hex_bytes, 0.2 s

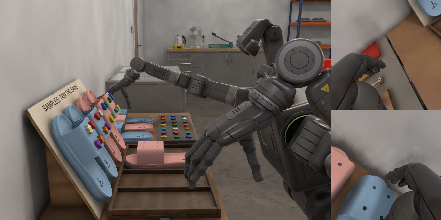R -225 351 1504, 0 100 0, -100 0 -6, 96, tips 15 -8 124, 21 102 125, 4 102 125, -13 103 122, -27 100 104. L 103 247 523, 0 100 0, 100 0 2, 96, tips 15 12 123, 21 -106 124, 4 -106 125, -13 -107 122, -28 -104 102. Base. Camera 432, 0 24 97, 100 0 0

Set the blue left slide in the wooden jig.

80D8008D1800800800016800800800800800800800800800800800800800800800800800800800800800000800800800800800800800800800800800800800800800800800800
